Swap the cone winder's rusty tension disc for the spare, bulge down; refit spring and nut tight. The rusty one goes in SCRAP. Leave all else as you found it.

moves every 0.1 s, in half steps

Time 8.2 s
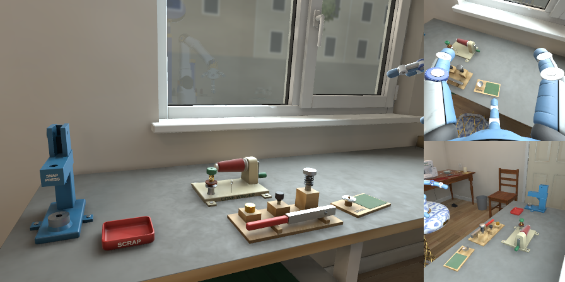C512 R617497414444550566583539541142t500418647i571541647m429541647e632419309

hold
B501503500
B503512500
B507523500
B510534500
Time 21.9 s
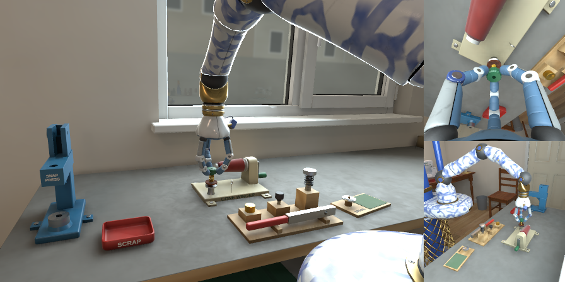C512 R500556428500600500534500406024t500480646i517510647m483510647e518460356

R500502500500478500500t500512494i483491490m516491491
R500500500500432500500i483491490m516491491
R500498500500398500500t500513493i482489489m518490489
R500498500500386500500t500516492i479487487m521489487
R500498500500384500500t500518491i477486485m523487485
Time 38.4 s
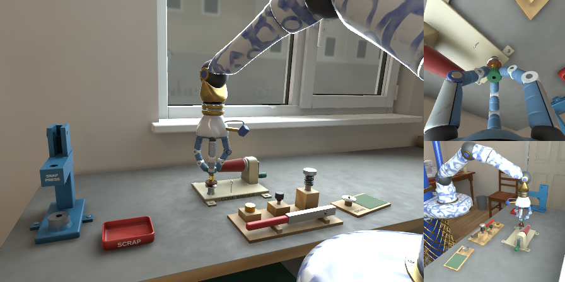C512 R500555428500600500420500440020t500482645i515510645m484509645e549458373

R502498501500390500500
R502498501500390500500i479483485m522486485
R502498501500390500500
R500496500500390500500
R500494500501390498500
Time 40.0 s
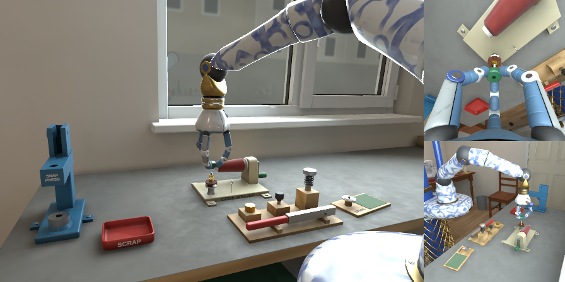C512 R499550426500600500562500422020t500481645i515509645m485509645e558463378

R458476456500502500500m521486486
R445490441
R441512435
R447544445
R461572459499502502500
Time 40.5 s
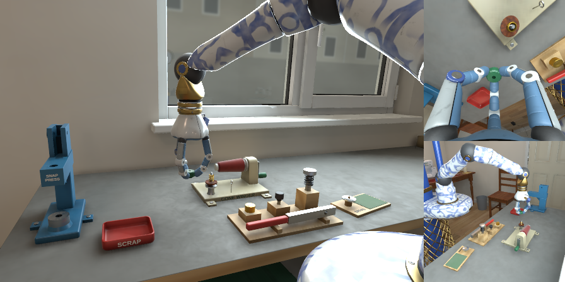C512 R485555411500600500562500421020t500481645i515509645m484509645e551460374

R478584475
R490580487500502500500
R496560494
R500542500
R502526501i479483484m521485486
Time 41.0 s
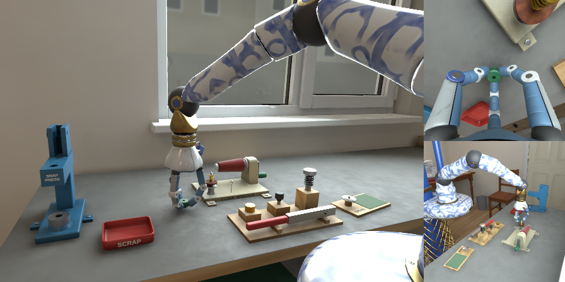C512 R483572409500600500560500420020t500481645i515509645m484509645e545468377

R500516500t500514493i484487489m516489490
R500508500t500505498i494495497m506496497
R500502500t500499500i500501500m500501500
Ri501501500m499501500
Rt500499500i502501500m499501500
Rt500498500i502501500m498501500
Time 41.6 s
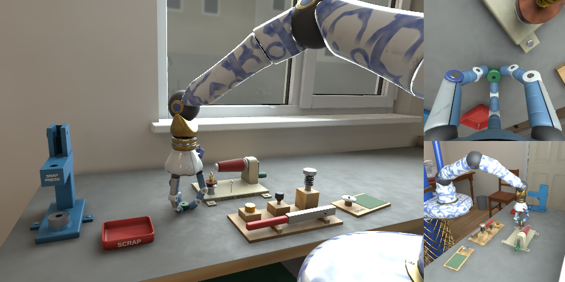C512 R483574409500600500560500420025t500479646i517510646m482510645e545469378

Rt500497500i502501500m498501500
Ri502501500m498501500
Ri503501500m498501500
hold
Rt500499501i503501501m498501501
Ri502501501m498501501
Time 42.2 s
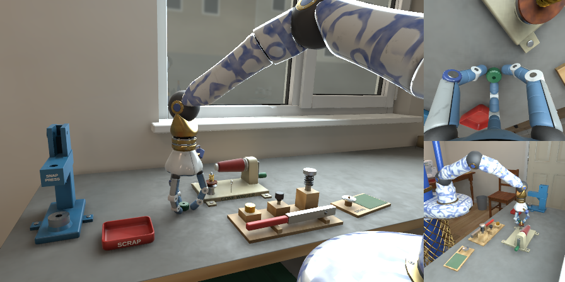C512 R483574409500600500560500420031t500476646i520512646m480511645e545469378

Rt500499501m498501501
Rt500499500
Ri501501500
R500498500t500499500
R500490500i502501500m499501500
R500476500t500502500i498499500m502499500
R503454499508506501500i498499499m503499499
R504436500520514504500t500508497i489494496m511494496e517434470
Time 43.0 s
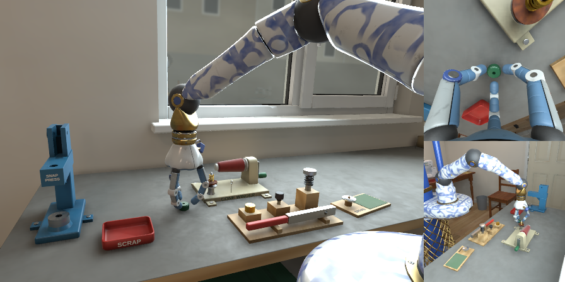C512 R483568409500600503559502419032t500476646i521512646m479512646e546465376

R516420503537526511500t500503500i497498500m503499500
R529416508549534517500t500505498i494497498m506497498
R548428516554536521500t500511496i488493494m512493494
R562448522551536524500t500500501i500500501m500500501
R562470522541530522500t500504499i494497498m506497498e485444424
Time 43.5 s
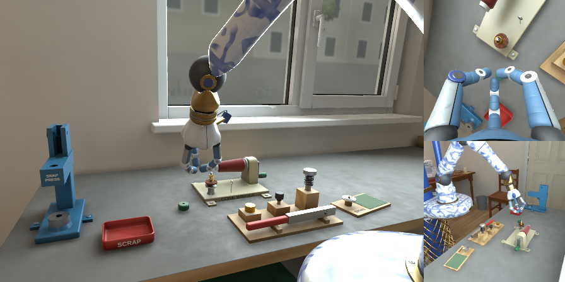C512 R493549414491588546529547417008t500486643i510506642m491505642e548437353

R553488518531520520500t500493504i508505505m491505505
R536498513519512512500t500495502
R521500507i507504503
R511500505502502501500
hold
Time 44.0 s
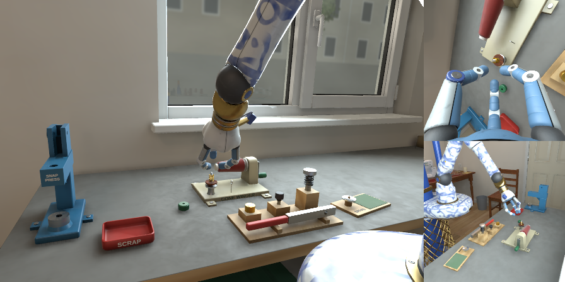C512 R502547417487579560515561423025t500479647i517510646m483510647e547433348

hold
hold
hold
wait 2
R498508510
R496518520
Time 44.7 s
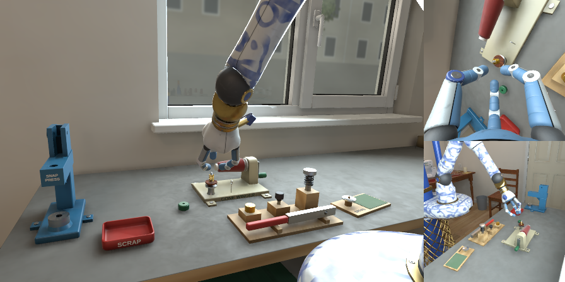C512 R502549419488579560515561422026t500479647i518511646m482510647e547434349

R494530534
R495540541
R495538537
R496530529t500503500i498499500m502499500
R497520518t500505500i496498500m504497500
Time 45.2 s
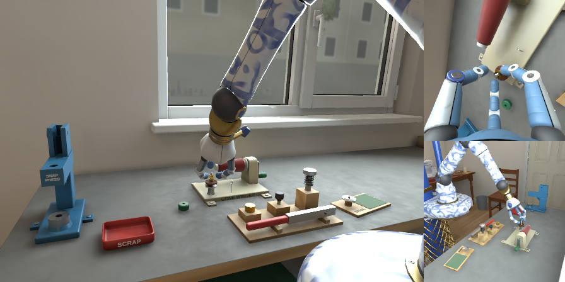C512 R500558428488579560515561422024t500480647i517510646m483510647e544442358

R498512510t500505500
R498506504t500505500i496497500m504498500
Rt500502499i498498499m503499499
Rt500503499i496497498m505498498
Rt500503499i495498498m505497498
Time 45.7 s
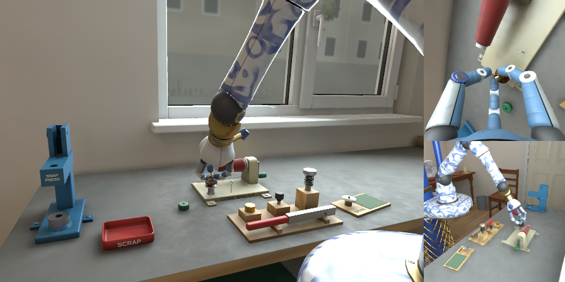C512 R500559429488579560515561423014t500486646i514507646m487507646e544444360

hold
hold
hold
R500486500t500498501i499501501m501502501
R500472500i498501501
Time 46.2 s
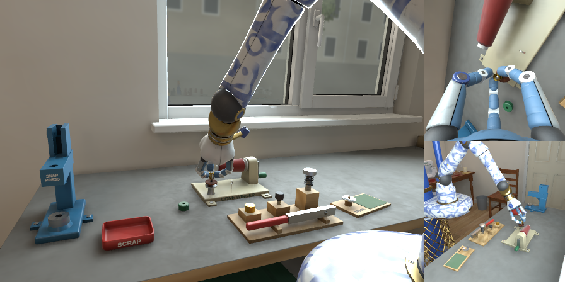C512 R500557429488579560515561423013t500487646i514507647m487507647e544443359

R500460500m501502500
R495454502
R472456503500498500500m502500499
R447464506500494500500i497500499
R423482508501492498500i497499499
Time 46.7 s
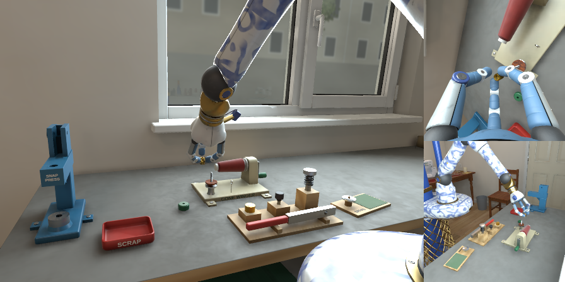C512 R492546430486579560518561423014t500486646i514508648m486508647e543439354

R411504510501492498500i497499498m503499499
R420540509500490500500
R442570508501490503500i497499498
R465584505501492503500m504499498
R483582499502492501500i496500499e471552527
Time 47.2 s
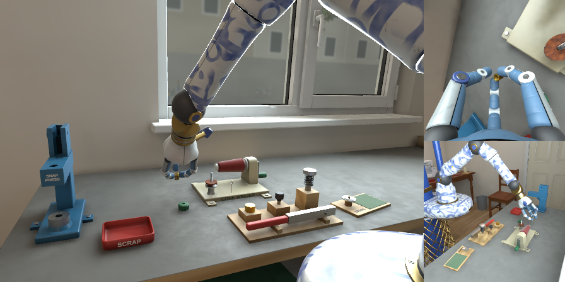C512 R475560431482579558523561424014t500486646i513507647m486508647e532452360

R496564500
R502546501
R501530498
R500518500t500497500i498501498m502500499
R500508500t500494500i501503498m498502499
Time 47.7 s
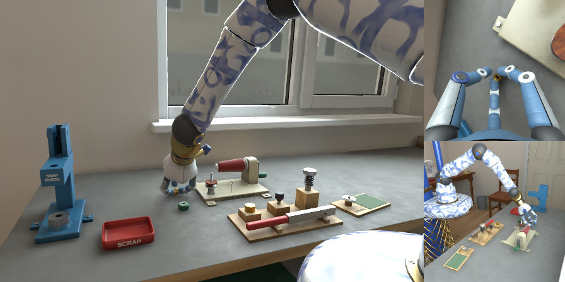C512 R474572431480579559525562425014t500485647i513507647m487507647e529460364

Ri502503498m498503499
Ri503504499m497503499
hold
Ri502500501m498501501
hold
Ri501499501m499500501
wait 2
